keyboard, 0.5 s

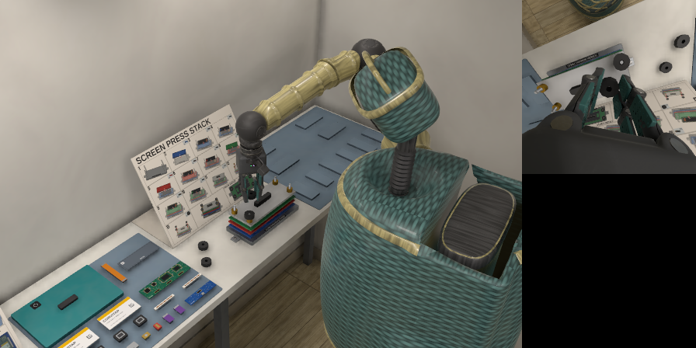R -19 1156 1478, 0 100 0, -97 0 -23, 27. Base. Camera 1306, 1 59 81, 100 -1 0

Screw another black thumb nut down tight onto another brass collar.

> d37 f9 w91 q42 x9
